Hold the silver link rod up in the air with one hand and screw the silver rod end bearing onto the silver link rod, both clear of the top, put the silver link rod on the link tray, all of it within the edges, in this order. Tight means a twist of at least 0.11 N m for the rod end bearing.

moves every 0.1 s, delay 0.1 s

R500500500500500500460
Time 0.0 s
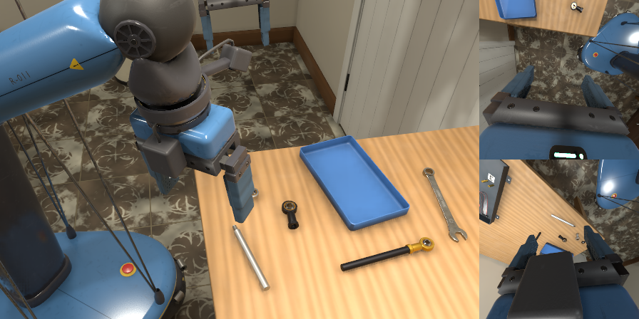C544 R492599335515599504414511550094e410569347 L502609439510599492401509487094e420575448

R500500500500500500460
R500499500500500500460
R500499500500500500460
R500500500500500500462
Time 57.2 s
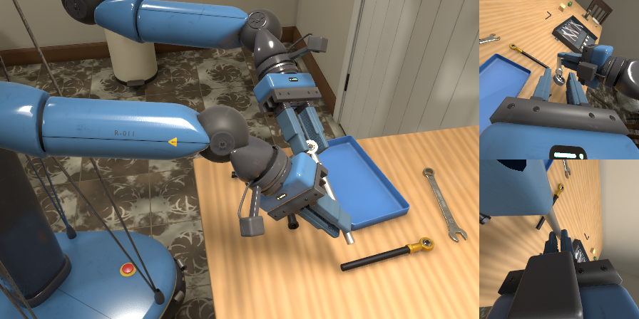C544 R540633350576563483561422483011e418578355 L531619376533544417431451446032e434587446

L499500500489486527500
L500499500496495510500
hold
hold
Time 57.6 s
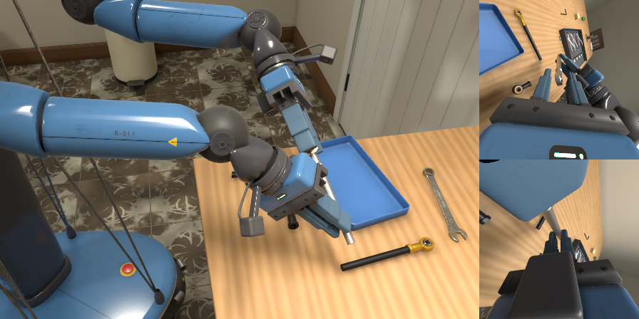C544 R540633350576563483561422483011e418578355 L531619376533544417462425445025e434587446

hold
L499500500
hold
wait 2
L500500500508511479500
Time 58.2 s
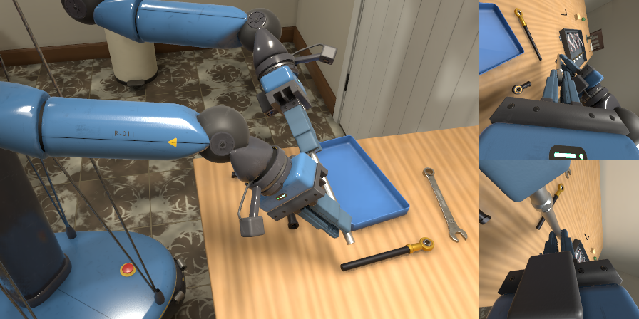C544 R540633350576563483561422483011e418578355 L531619376533544417462425445012e434587446

L500500500517522458500
L500500500520526452500
L500500500520526452500
L500500500520525452500
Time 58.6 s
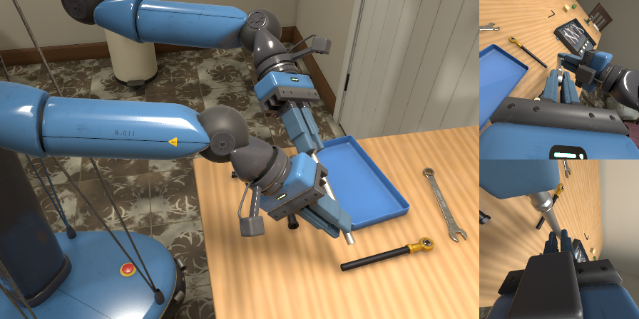C544 R540633350576563483561422483011e418578355 L531619376533544417415477454012e434587446

L500500500519525452500
L500500500520526452500
L500499500520526452500
L500499500520526451500
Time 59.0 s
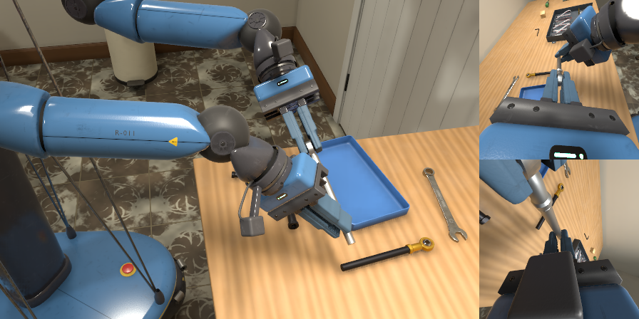C544 R541633350576563483561422483011e418578355 L531619376533544417415553494012e434587446

L500500500519526451500
L500500500519525452500
L500499500520525452500
L500499500520525452500
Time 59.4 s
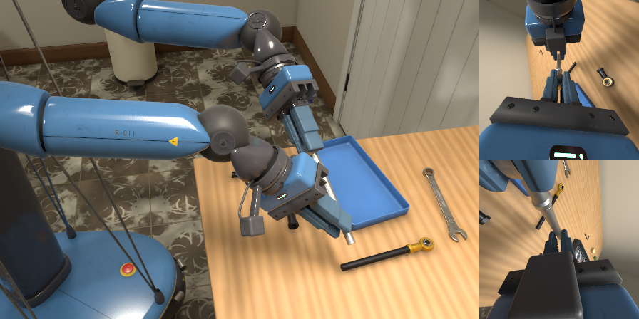C544 R541633350576563483561422483011e418578355 L531620376533544417480590539012e434587446

L500499500519526452500
L500499500519526451500
L500499500520525451500
L500499500520525452500
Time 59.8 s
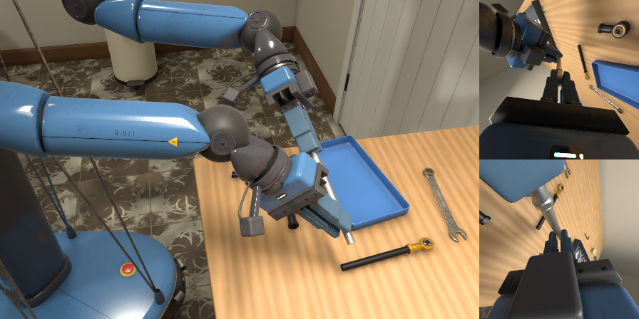C544 R541632350576563483561422483011e418578355 L531620376533544417560559555012e434587446

L500499499519526452500
L500499500519526451500
L499499500519525452500
L499500500519525452500
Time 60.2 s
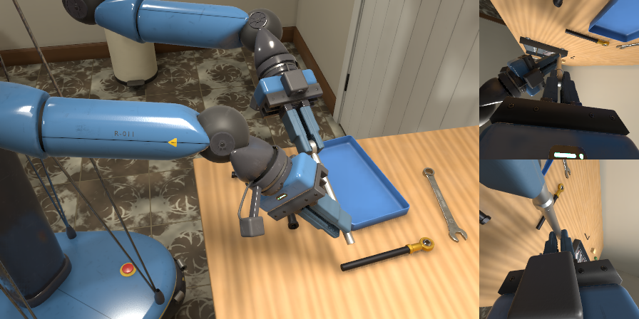C544 R540632350576563484561422483011e418578355 L531619376533544417594484529012e434587446

L500499499520526451500
L500499500520526451500
L500499500519526452500
L499500500519525452500
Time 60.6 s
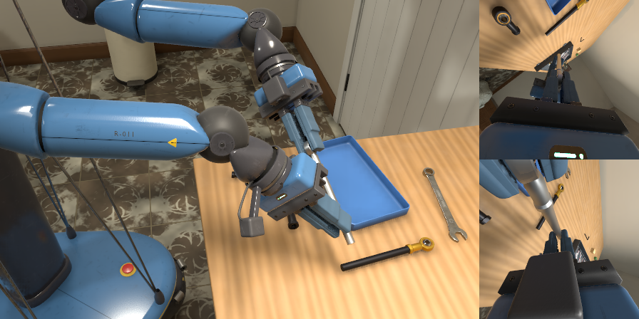C544 R540633350576563483561422483011e418578355 L531619376533545417558421481012e434587446

L499500500518524455520
L499500500511515472500
hold
hold
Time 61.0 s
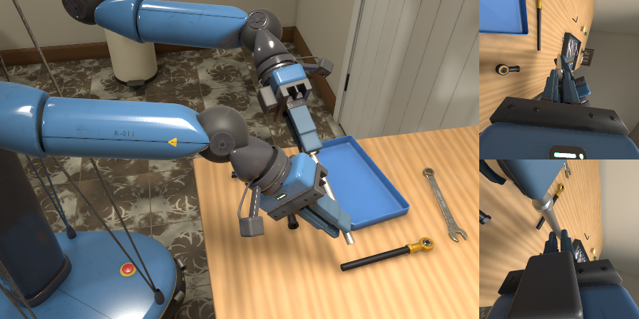C544 R540633350576563483561422483011e418578355 L531620376533544417503411454022e434587446

L500499500
L500499500500500500500
hold
L500500500
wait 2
L500500500491489521500
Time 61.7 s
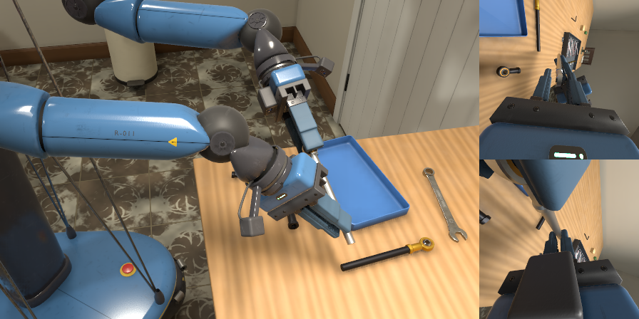C544 R540633350576563483561422483011e418578355 L531620376533544417503411454032e434587446

L500500500483478541500
L500500499481475547500
L500500499481474548500
L500500499481474549500
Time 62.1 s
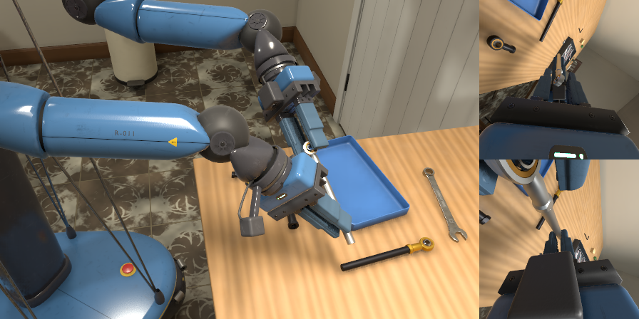C544 R540633350576563483561422483011e418578355 L531620375533544417563424485032e434587446

L500500499480475548500
L500500499480474548500
L500500500480474549500
L500500500480475548500
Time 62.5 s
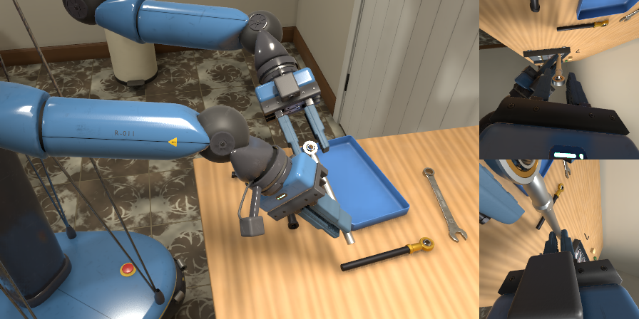C544 R540633350576563483561422483011e418578355 L531620375534544417594491533032e435587446

L500500499481475548500
L500500499481474548500
L500500499480474548500
L500500499480475548500
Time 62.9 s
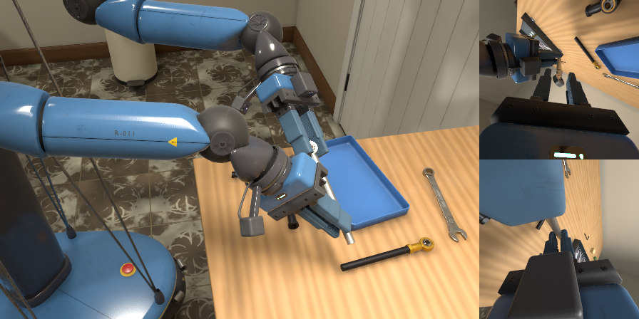C544 R540633350576563483561422483011e418578355 L531620375534544417554564556032e435587446

L500500499480475548500
L500500500481474549500
L500500500481474549500
L500499499480474548500
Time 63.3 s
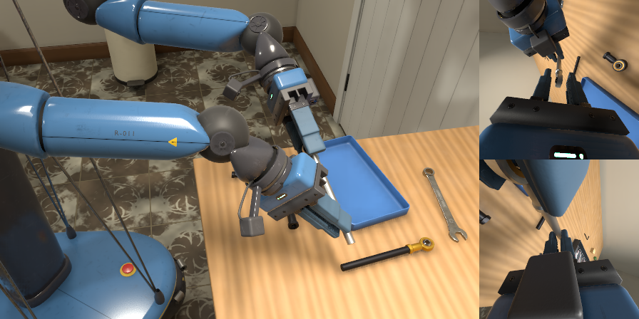C544 R540633350576563483561422483011e418578355 L531620374533545417472589537032e435587446

L500500499480474548500
L500500499480475548500
L500500499480475548500
L500500499481474548500
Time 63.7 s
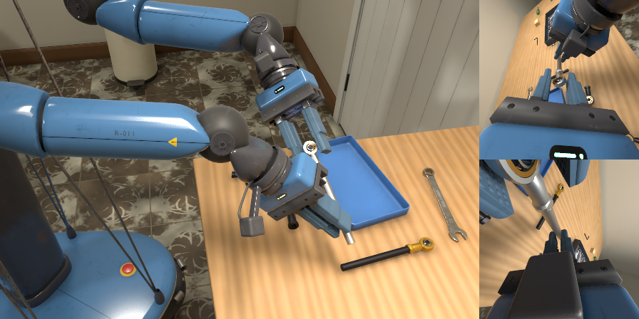C544 R540633350576563483561422483011e418578355 L531620374533544417412547490032e436587446

L500500499481474548500
L500500499480474548500
L500500499480474548500
L500500499480475548500
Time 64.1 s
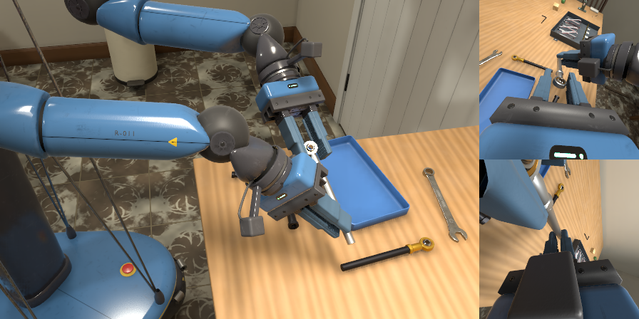C544 R540633350576563483561422483011e418578355 L532621374533544417418470451032e436587446

L500500500482476545468
L500499500489485528500
hold
hold
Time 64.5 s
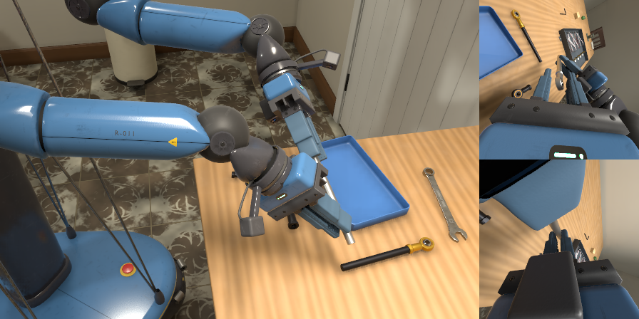C544 R540633350576563483561422483011e418578355 L532621373533544417462426445032e436587445

L499500500500500500500
hold
hold
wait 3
L500500500508511480500
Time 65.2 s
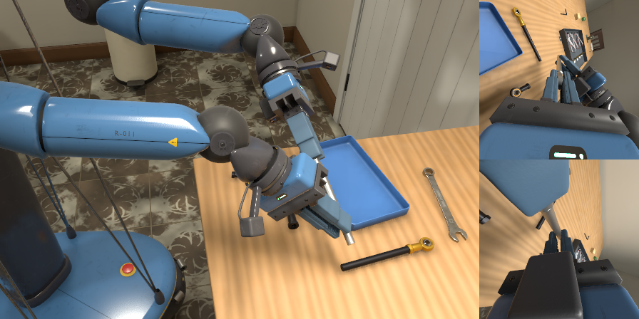C544 R540633350576563483561422483011e418578355 L532621373533544417462426445012e436587446

L500500500516522460500
L500500499519525453500
L500500499519525453500
L500500500519525453500
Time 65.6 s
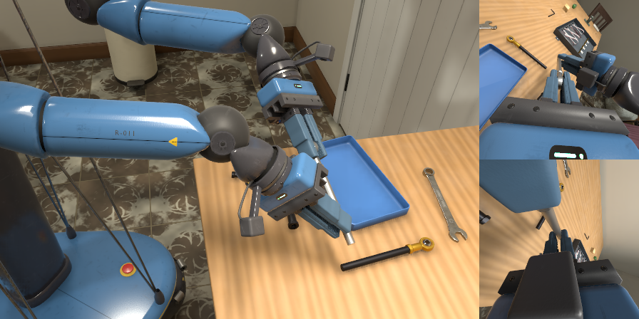C544 R541633350576563483561422483011e418578355 L532621373533544417415475453012e436587446

L500500500519525453500
L500500499519525453500
L500499499519525453500
L500499499519525453500
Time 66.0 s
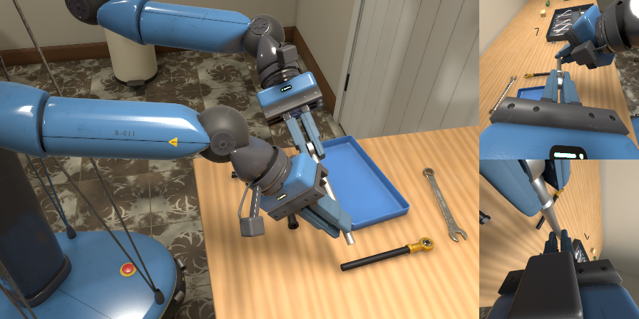C544 R541633350576563483561422483011e418578355 L532621373533544417414550492012e436587445

L500500499519525453500
L500500499519525452500
L500500500519525453500
L500500500519525453500
